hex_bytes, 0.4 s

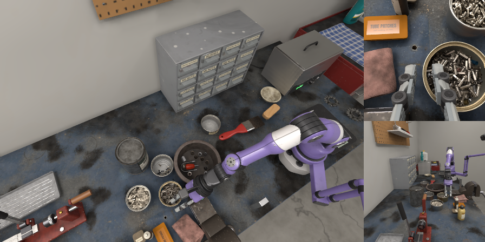R 0 706 94, -64 70 -33, -50 -5 86, 19. Camera 748, 2 86 52, 100 -2 0

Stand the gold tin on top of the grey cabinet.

800800800800800800FEB
